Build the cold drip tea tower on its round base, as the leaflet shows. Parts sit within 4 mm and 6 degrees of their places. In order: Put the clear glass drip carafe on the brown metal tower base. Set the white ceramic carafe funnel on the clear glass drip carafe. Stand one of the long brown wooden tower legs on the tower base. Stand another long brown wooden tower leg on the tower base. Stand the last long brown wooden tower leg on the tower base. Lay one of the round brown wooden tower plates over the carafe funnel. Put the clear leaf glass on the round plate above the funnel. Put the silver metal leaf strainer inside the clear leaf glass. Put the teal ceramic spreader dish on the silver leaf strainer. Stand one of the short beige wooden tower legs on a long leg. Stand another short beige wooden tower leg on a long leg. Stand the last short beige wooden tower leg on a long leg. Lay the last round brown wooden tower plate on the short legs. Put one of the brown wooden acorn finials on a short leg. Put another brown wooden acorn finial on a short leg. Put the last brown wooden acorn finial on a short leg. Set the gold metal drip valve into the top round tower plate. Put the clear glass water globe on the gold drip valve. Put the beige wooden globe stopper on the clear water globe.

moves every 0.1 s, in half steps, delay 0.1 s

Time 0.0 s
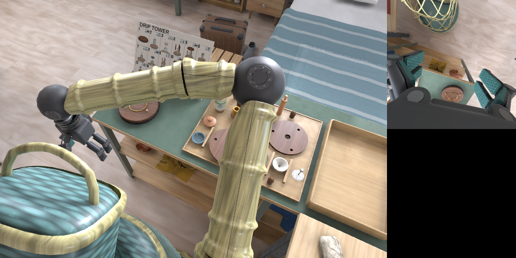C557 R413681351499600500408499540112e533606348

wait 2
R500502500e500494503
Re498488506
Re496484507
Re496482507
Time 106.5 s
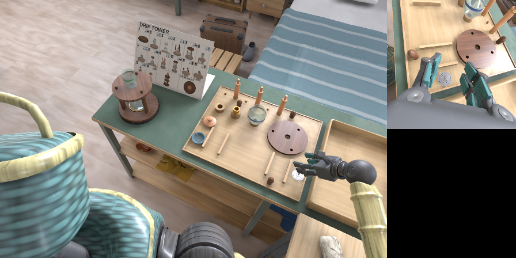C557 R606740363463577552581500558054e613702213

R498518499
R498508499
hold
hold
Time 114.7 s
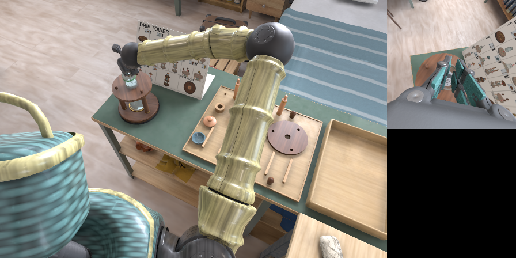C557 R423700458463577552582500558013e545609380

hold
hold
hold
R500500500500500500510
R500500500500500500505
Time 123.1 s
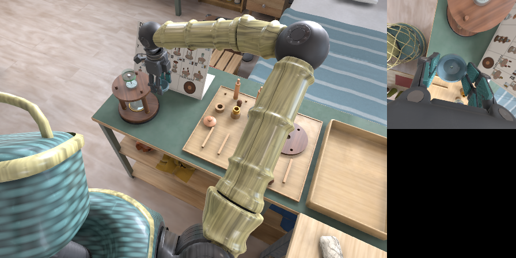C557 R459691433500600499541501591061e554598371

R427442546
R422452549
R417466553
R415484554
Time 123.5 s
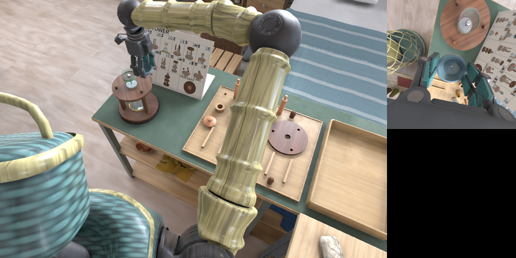C557 R443679444500600499541501591061e536597377

R419504550
R429520544
R452540533
R475552518
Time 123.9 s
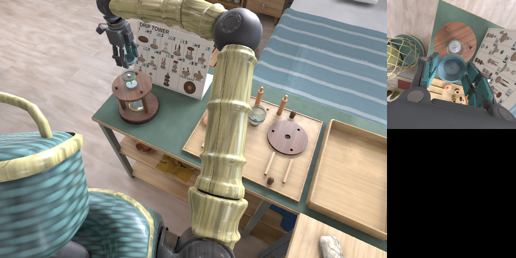C557 R427679453500600499541501591061e522601383

R492554506
R497546500
R498536499
R498526499
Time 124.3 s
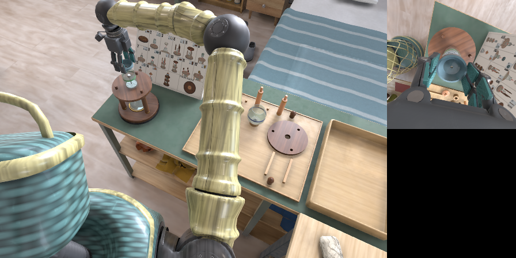C557 R424691456500600500541500591061e518607386

R501516498
R503508500
hold
hold
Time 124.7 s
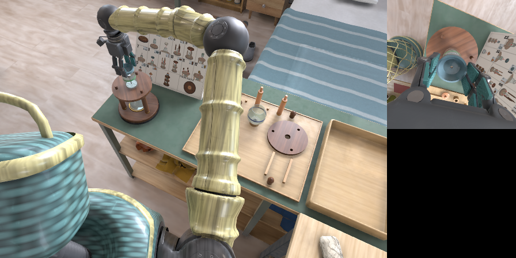C557 R424695456500600500541500591061e518608387

R498500499
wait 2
R500504500
R498508499
R497516500
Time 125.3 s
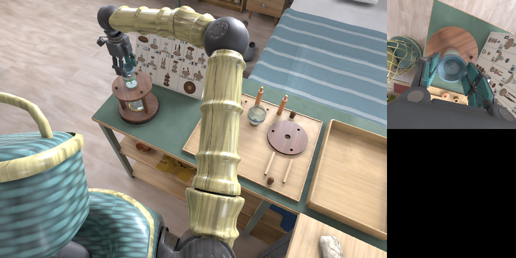C557 R424695456500600500541500591061e518609387

R499520502
R500518500
R501510498
hold
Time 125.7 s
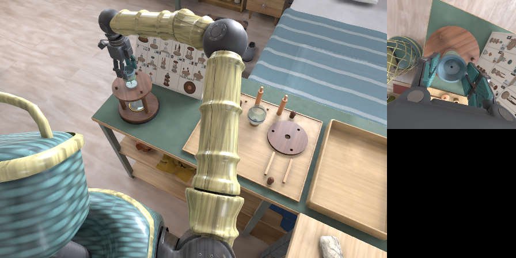C557 R424699456500600500541500591061e518611388

R498500499
hold
hold
hold
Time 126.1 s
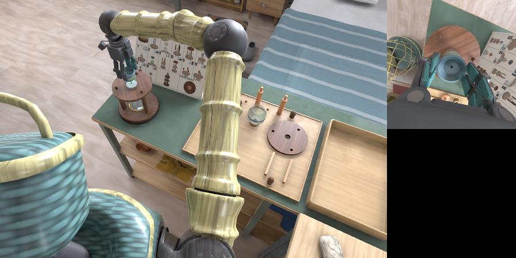C557 R424699456500600500541500591061e518611388

R500500500500500500515
hold
hold
hold
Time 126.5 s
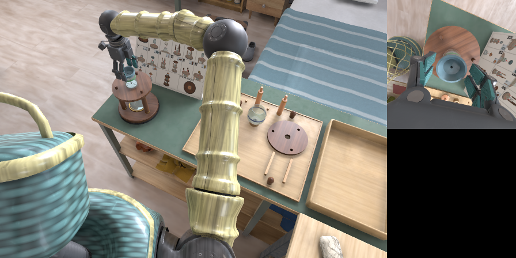C557 R424700456500600500541500591076e518611388

R500498500
R500494500
R500488500
R504476498
R513466500
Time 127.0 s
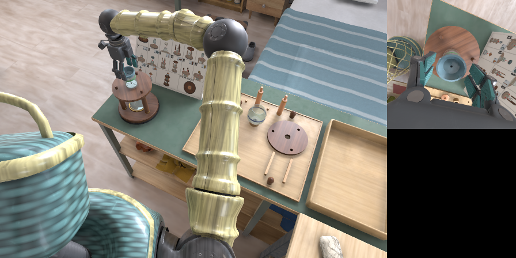C557 R424698456500600500541500591076e518609387

R540466505
R570474507500500500496
R594484509
R603494511499500502496
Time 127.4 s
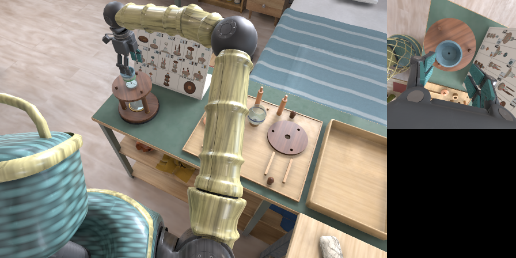C557 R432692457500600500541500591073e525607385

R605502512
R606508511
R609510511
R609512511498500499496
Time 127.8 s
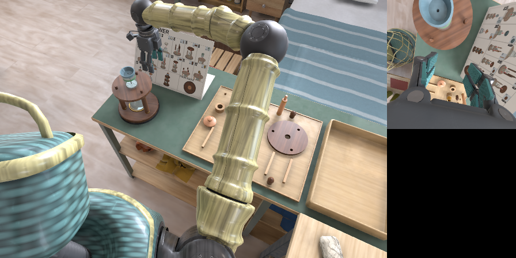C557 R456692459499600500541500591069e543607380

R607512512
R606514514
R607512512
R606512511501500498495
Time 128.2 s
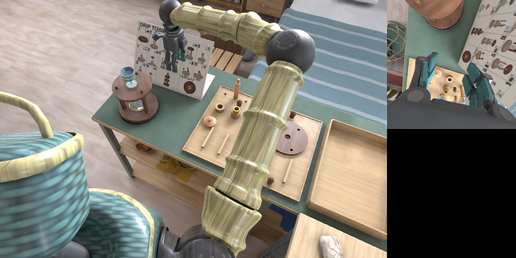C557 R480695462499600499541501591065e559610375

R606512511
R606512511
R607512512
R607514512500502500495
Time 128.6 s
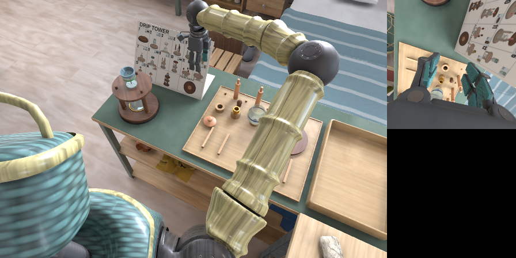C557 R507698465500600500541500591060e575615367

R606516511
R605518512
R602520513
R599526510500500500497
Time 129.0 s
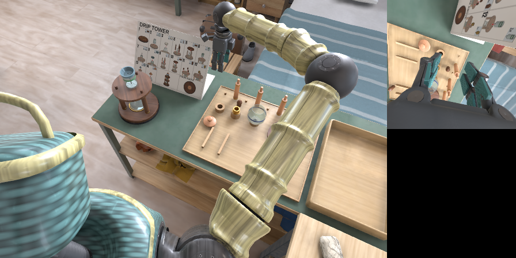C557 R531702468499600500542500591055e584620362

R587534508
R569544508
R540550505
R513548503
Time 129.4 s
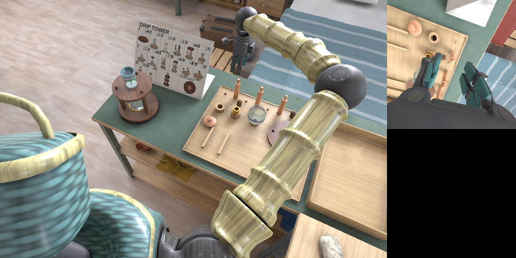C557 R549711470499600499542501591052e589626360

R500540500
R497528497
R497516497
R498508499
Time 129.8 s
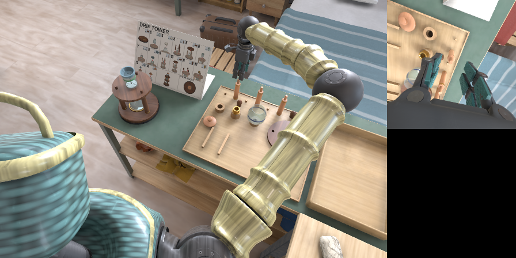C557 R550719470499600500542501591052e589628361

hold
hold
hold
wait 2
R497500500
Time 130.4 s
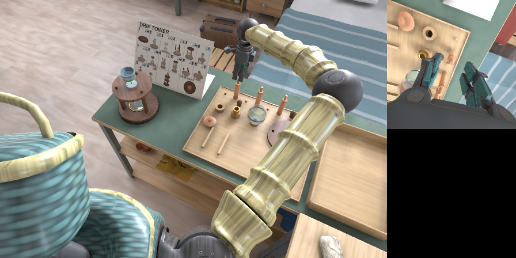C557 R550719470500600500542500591052e589629361

hold
R497498500
hold
hold
R498506499
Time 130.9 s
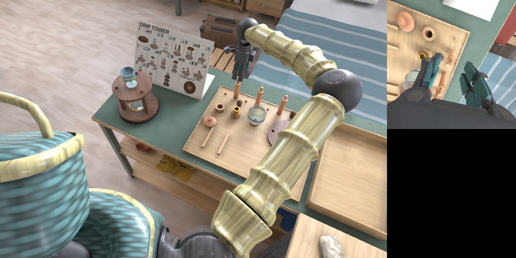C557 R549719470500600500542500591052e589629361

R498516499
R498536499
R500552500
R500556500
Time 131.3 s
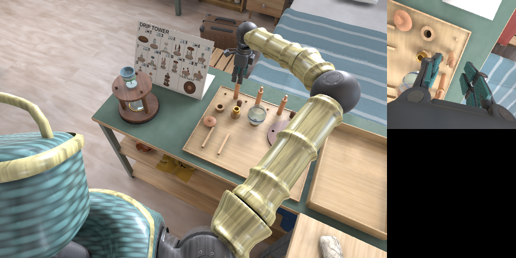C557 R549727470500600500542500591052e588632362

R498550499
R498540499
R498532499
R498520499
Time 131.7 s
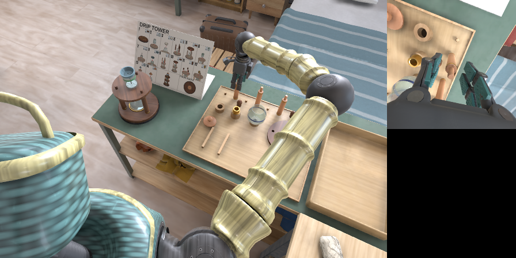C557 R549737470500600500542501591052e587636364

R498510499
hold
R500500500
R500500500500500500460
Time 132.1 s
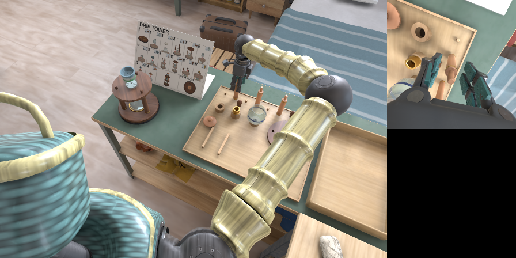C557 R549738470500600500542500591052e587637364

R498500499500500500460
R498498499500500500460
R498498499500500500474
hold
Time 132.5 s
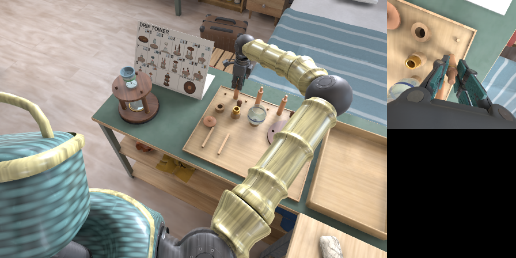C557 R549738470499600500542500591021e587637364

hold
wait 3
R500494500
R500488500
R498478499
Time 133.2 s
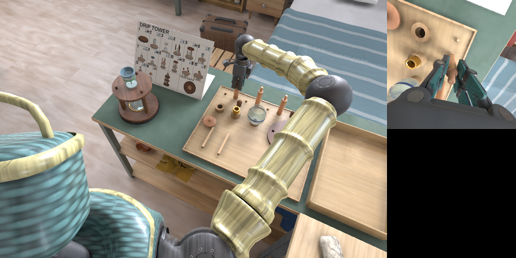C557 R550737470499600500542501591020e588636364

R496466499
R492446501
R481430497500498500500
R458426494498496499500
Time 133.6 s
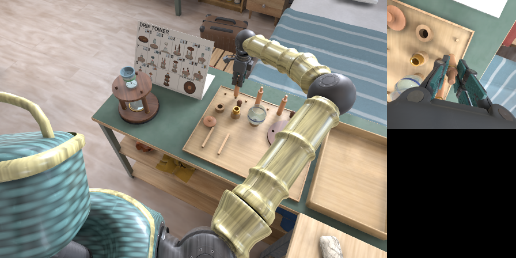C557 R548728470499600500541500591020e588631362

R435428490498494499500
R417436490498494499500
R410444489500494500500
R407446487500492500500
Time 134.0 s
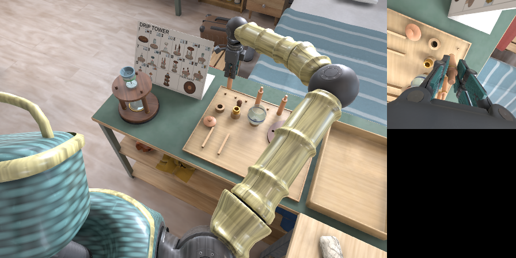C557 R534714468500600500538500593020e583623364

R407448487500492500500
R405446488500492500500
R404446487499492502500
R405446485499492502500
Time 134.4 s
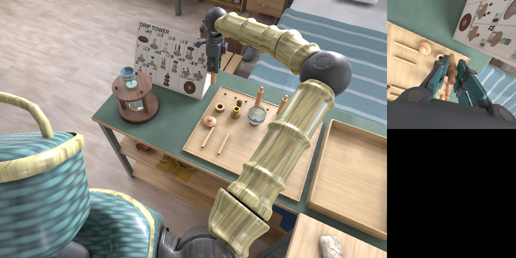C557 R513702465500600500532500595020e575616367

R408446488500492500500
R408446488500492500500
R405448488500492500500
R407448487500494500500
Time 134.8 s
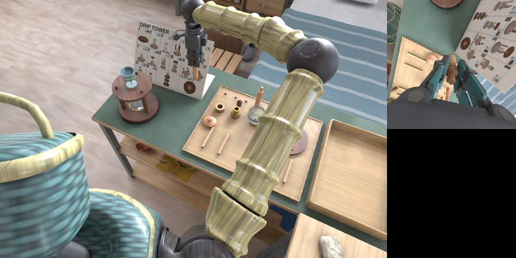C557 R492690462500600500526500597020e565609371

R405446485499494502500
R407446487499492502500
R407448490500492500500
R405448488500492500500
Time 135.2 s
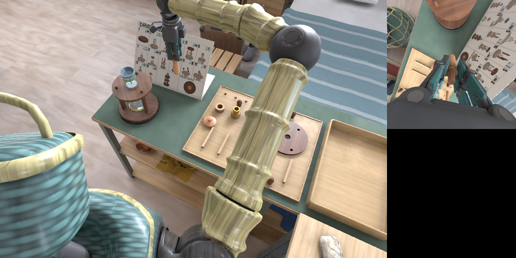C557 R472678459500600500521501598020e552603374

R407448487500492500500
R404452487500492500500
R404456487500492500500
R401460487500492500500
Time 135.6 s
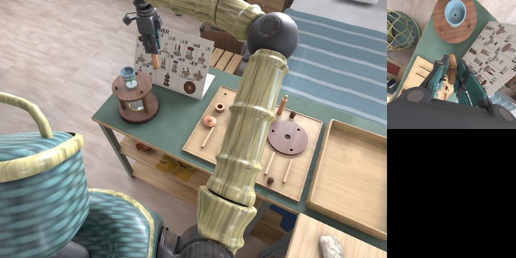C557 R450668457500600499515501599020e537598377

R398464487500492500500
R397474486500492500500
R397486486502492501500
R399502486500494503500
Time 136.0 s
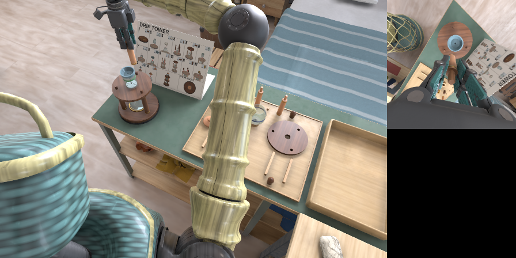C557 R428661454500600499508501600020e520596380

R405518488499494502500
R425548489500494500500
R448574493
R474580497502498501500
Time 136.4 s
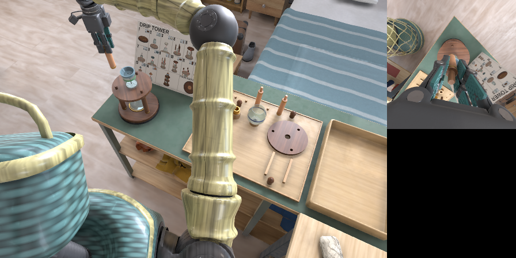C557 R409668451500600499504501600020e507601384

R491574498
R498562499
R498550499
R500538500
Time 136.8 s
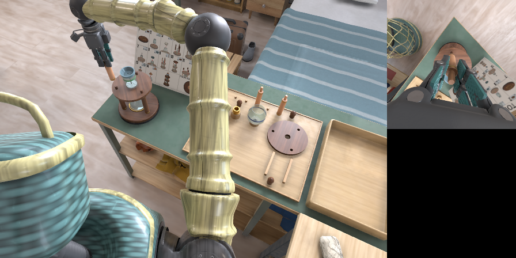C557 R407682451500600499504501600020e506606386

R501526498
R501516498
R500508500
hold
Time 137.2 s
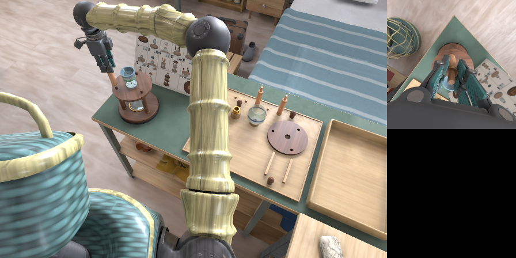C557 R407689451500600499503501600020e507609388

R500500500
hold
hold
hold
hold
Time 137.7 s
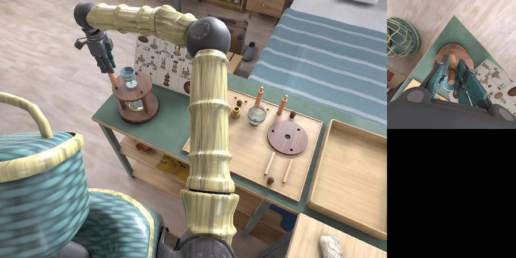C557 R407689451500600499504501600020e507609388

hold
R501500498
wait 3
R498504499
R498508499
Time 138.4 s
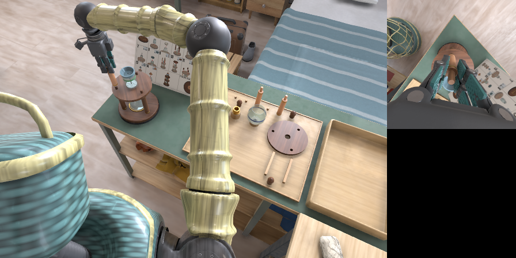C557 R407689451500600499504501600020e507609388

R498516499
R500520500
R500522500e497506503
R500520500e499504502
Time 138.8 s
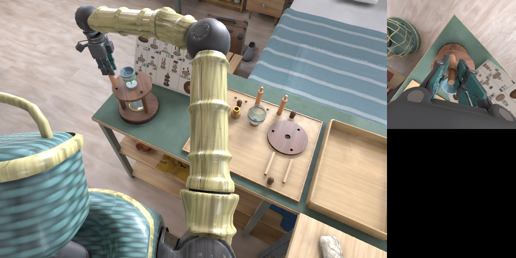C557 R407693451500600499504501600020e506611388

R498516499e499504502
R498510499
hold
hold
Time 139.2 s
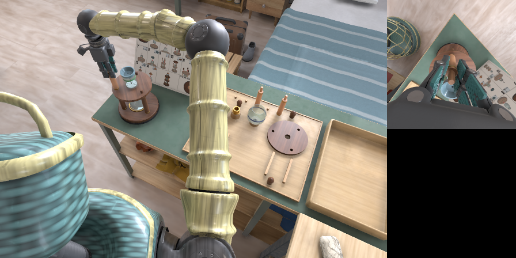C557 R407696451500600500504500600020e506611389

R500502500500500500515
hold
hold
hold
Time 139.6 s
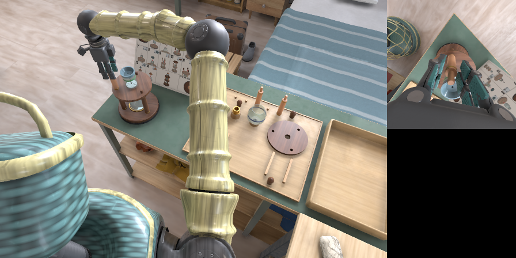C557 R407696451500600500504500600036e506611389

R500496497
R500492497
R500482500
R500470500
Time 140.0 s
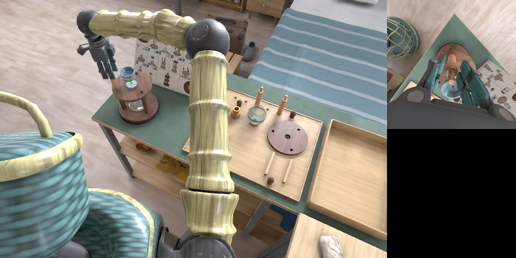C557 R407694451500600500504500600036e506611388

R500456500
R500444500
R510442501
R528446500500502500500
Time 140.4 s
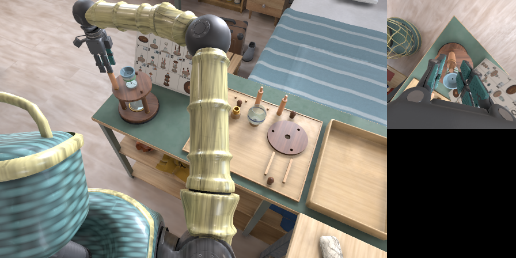C557 R407683451500600500504500600036e507606386

R557458501500504500500
R582480501500506500500
R600496503500506500503
R604504504497506500500
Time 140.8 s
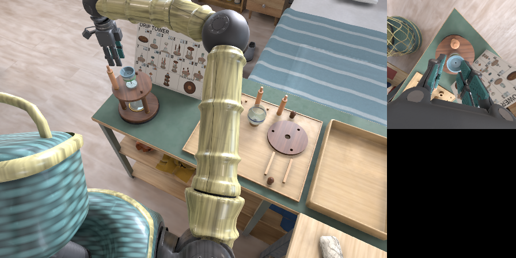C557 R424678451500600500508500600038e522602383

R605510505498508499500
R610514503500508500500
R611514502500508500500e583498473
R610516503498508499500
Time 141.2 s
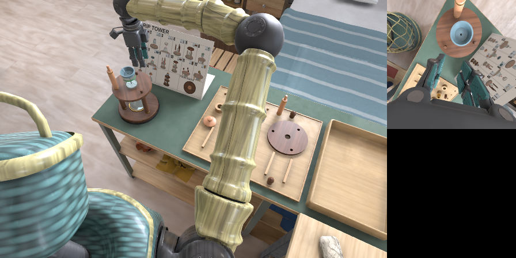C557 R448681452499600500513500599039e542602378

R607516504498506499503
R605518502500506500500
R607518504500508500504
R608518502498508499500
